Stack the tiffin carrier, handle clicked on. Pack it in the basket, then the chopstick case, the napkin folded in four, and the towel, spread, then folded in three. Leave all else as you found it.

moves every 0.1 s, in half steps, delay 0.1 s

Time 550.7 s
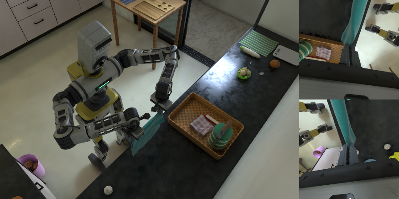C554 R483763380500600500575500434004e414717359 L518763420499600500425499566004e534719489

B494500507
B484500519
B473499532
R498498508498498500500 B463498544
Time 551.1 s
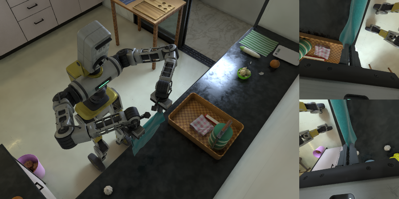C554 R483763383500600501576501436004e415717361 L517763423499600501424499565004e531719494

L499498504 B455498555
B448497563
R500498502 L499498504 B442497569
L498498501500498498500 B439496573
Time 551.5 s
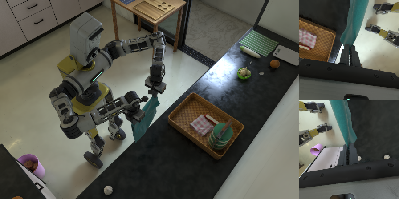C554 R482763407500600500586500449004e418717373 L509763452499600500414499552004e512719524

L498498501 B438496575
B439495574
B442496571
B447497564
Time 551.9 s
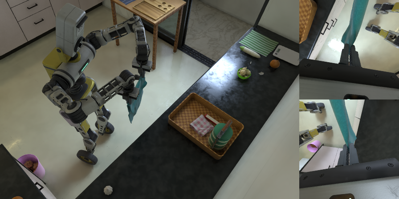C554 R473763439500600500595500470004e419717392 L489763490500600500405500530004e476719559

B454497556
B463498546
B472499535
R503502497 L503502497 B483500522
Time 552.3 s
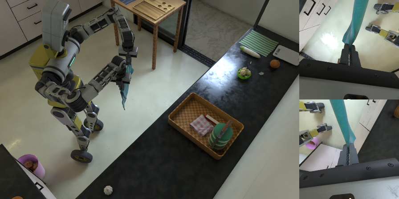C554 R461763462500600500599500487004e417717406 L469763514500600500401500513004e444719581

L503502497 B494500509
R503502497 B504500506
R503502497 L505502497500500502500 B513500513
B521500524
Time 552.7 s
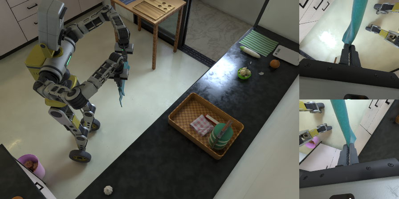C554 R459763467500600500600500491004e417717409 L464763519500600500400500509004e436719585

B530501534
B538502543
R503502503 L501502502 B545502551
B551503558
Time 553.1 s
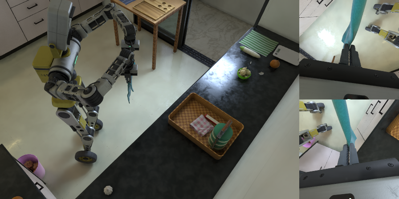C554 R478763478500600500600500503004e447717418 L477763531500600500400500498004e442719595

R501500502 B557504565
L501500502 B562504570
B566504574
B568505577
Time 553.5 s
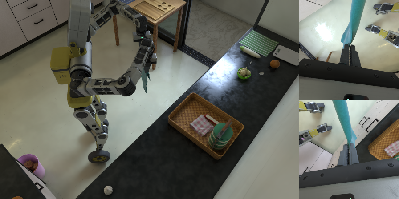C554 R503763500500600500598500520004e479717433 L492763552500600500402500480004e446719606

B569505578
B569505578
B568505577
B565505575
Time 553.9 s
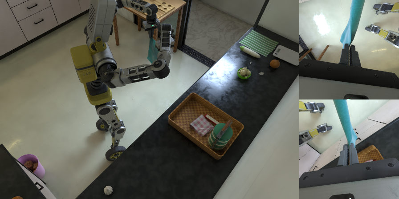C554 R533763540500600500589500545004e532717474 L509763587500600499411499455004e450719630

B562504571
B558504565
B553503559
B546502552
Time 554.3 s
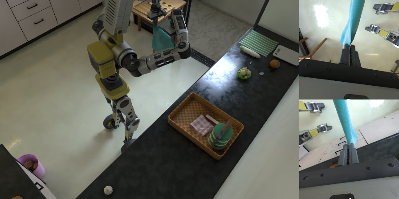C554 R546763573500600500579500561004e554717502 L514763615500600499421499439004e449719643

B539501545
L499498498 B531501536
B523501526
B514500516
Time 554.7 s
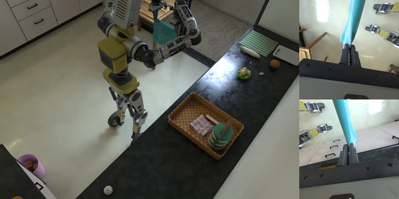C554 R553763598500600500570500572004e570717529 L515763635500600499430499429004e446719654

R499498496 L501498496
hold
hold
R500500500
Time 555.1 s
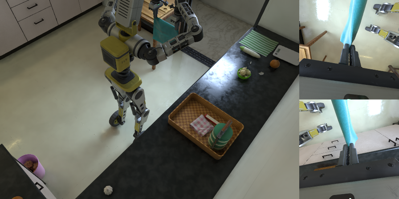C554 R553763603500600500568500573004e573717534 L515763639500600499432499427004e446719656

L500502502
hold
hold
hold
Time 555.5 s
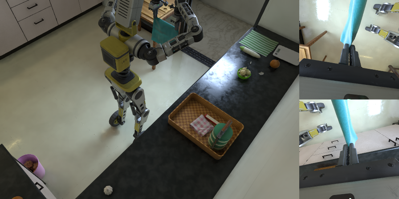C554 R553763603500600500568500573004e573717534 L515763639500600499432499427004e446719656

hold
hold
hold
hold
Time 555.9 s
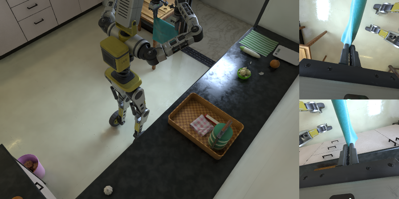C554 R553763603500600500568500574004e573717534 L515763639500600499432499427004e446719656

hold
hold
hold
hold
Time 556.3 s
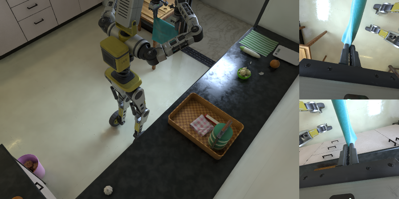C554 R553763603500600500568500574004e573717534 L515763639500600499432499427004e446719656

hold
hold
B500500498
B501500492
